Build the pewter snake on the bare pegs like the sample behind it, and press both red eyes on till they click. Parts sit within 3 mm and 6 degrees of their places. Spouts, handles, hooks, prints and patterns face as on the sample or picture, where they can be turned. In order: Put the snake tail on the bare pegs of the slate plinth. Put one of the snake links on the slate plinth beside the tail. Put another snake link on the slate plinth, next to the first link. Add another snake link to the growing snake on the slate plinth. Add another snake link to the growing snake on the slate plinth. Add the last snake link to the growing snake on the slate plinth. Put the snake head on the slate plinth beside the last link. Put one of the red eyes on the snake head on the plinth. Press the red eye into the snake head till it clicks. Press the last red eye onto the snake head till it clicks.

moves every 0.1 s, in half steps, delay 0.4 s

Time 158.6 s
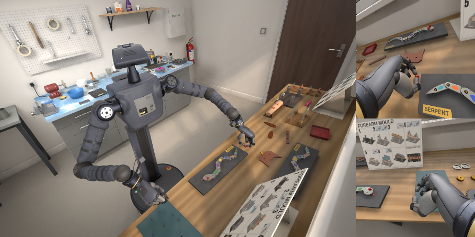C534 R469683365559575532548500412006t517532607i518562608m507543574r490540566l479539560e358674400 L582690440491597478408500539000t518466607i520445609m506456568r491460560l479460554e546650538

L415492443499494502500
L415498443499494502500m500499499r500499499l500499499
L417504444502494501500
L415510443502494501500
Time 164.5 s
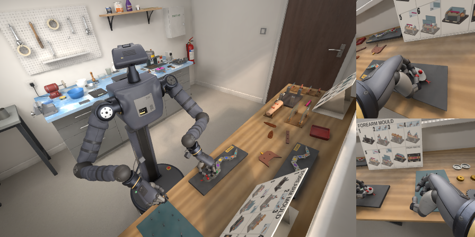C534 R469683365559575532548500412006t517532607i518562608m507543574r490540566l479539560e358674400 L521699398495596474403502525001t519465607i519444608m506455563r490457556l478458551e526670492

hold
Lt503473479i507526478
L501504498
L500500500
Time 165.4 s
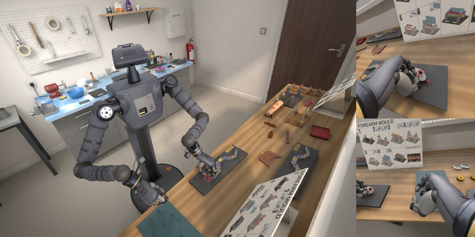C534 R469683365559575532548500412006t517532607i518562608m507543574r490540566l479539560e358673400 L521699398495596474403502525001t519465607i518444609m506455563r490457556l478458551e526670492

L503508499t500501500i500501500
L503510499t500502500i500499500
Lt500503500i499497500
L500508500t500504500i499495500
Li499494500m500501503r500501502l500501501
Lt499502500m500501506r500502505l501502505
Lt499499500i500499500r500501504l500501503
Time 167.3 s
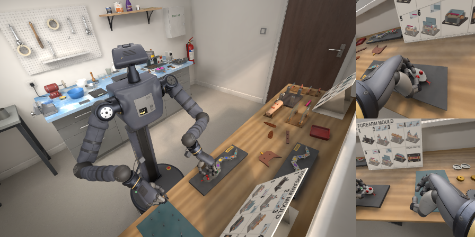C534 R469683365559575532548500412006t517532607i518562608m507543574r490540566l479539560e358673400 L521695398494596472403501525005t518468607i518438608m506457574r490460565l479461559e527670493

L487462542470502509500t499502499
L484456550473502508500
L484456550475502507500
L487462542478500506500
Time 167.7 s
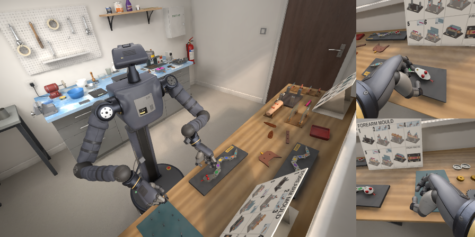C534 R469683365559575532548500412006t517532607i518562608m507543574r490540566l479539560e358674400 L519686405489588455403500525023t517480608i517426608m506457574r490460566l479461559e530672506

L491472531484500506500
L493484521490502504500
L495490511493500501500
L498496506497500501500
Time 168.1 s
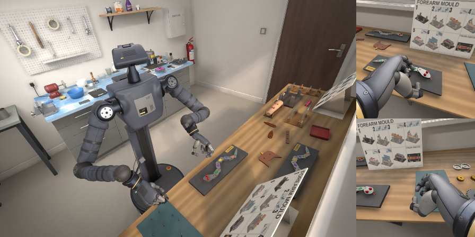C534 R469683365559575532548500412006t517532607i518562608m507543574r490540566l479539560e358674400 L516676415483576438403500526024t516480607i517425608m506457574r490460566l479461559e531673520

hold
hold
hold
hold
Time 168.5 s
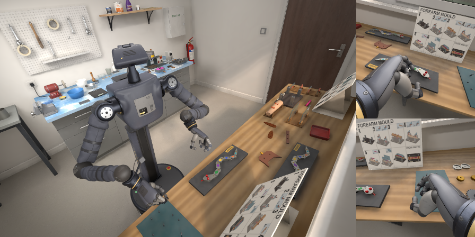C534 R469683365559575532548500412006t517532607i518562608m507543574r490540566l479539560e358674400 L514673419481571432403500526024t516480607i517425608m506457574r490460566l479461559e531673524

hold
hold
hold
hold
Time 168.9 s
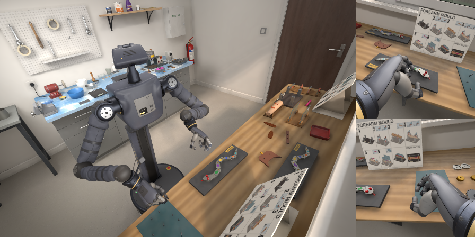C534 R469683365559575532548500412006t517532607i518562608m507543574r490540566l479539560e358674400 L514673419481571432404499526024t516480607i517425608m506457574r490460566l479461559e531673524

hold
hold
hold
hold
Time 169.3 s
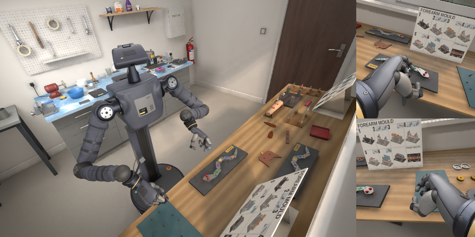C534 R469683365559575532548500412006t517532607i518562608m507543574r490540566l479539560e358674400 L514673419481571432404499526024t516480607i517425608m506457574r490460566l479461559e531673524

done
